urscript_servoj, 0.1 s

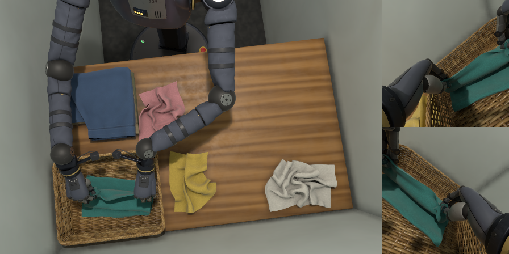R joints 59 15 -37 56 41 -49 2, 785 -133 84, 25 14 -96, 91 30 28, 0, tips 19 49 121, 23 62 127, 4 55 126, -12 48 121, -28 51 109. L joints 69 15 -73 69 15 -60 69, 759 58 95, 38 -2 -92, -92 -8 -38, 0, tips 16 -40 125, 22 -54 127, 4 -47 126, -13 -47 121, -28 -49 109. Torso joints 640. Base. Camera 579 216 1169, -9 -1 -100, -15 99 0
servoj([1.0337, 0.2644, -0.6540, 0.9693, 0.7231, -0.8550, 0.0436]) # right
rq_move(255) # right
set_thumb([0.019, 0.049, 0.121]) # right
set_index([0.023, 0.062, 0.127]) # right
set_middle([0.004, 0.055, 0.126]) # right
set_ring([-0.012, 0.048, 0.121]) # right
set_little([-0.028, 0.051, 0.109]) # right
servoj([1.2065, 0.2683, -1.2799, 1.2024, 0.2690, -1.0434, 1.2121]) # left
rq_move(255) # left
set_thumb([0.016, -0.040, 0.125]) # left
set_index([0.022, -0.054, 0.127]) # left
set_middle([0.004, -0.047, 0.126]) # left
set_ring([-0.013, -0.047, 0.121]) # left
set_little([-0.028, -0.049, 0.109]) # left
set_torso([0.640])
set_base([0.000, 0.000, 0.0000])

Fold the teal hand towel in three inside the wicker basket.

servoj([1.0561, 0.2501, -0.6526, 0.9470, 0.6925, -0.8298, 0.0575]) # right
set_thumb([0.021, 0.080, 0.100]) # right
set_index([0.019, 0.031, 0.112]) # right
set_middle([0.005, 0.041, 0.119]) # right
servoj([1.2254, 0.2635, -1.2666, 1.1722, 0.2664, -1.0163, 1.1990]) # left
rq_move(254) # left
set_thumb([0.022, -0.087, 0.096]) # left
set_index([0.018, -0.025, 0.111]) # left
set_middle([0.006, -0.034, 0.117]) # left
set_base([0.000, 0.000, -0.0001])
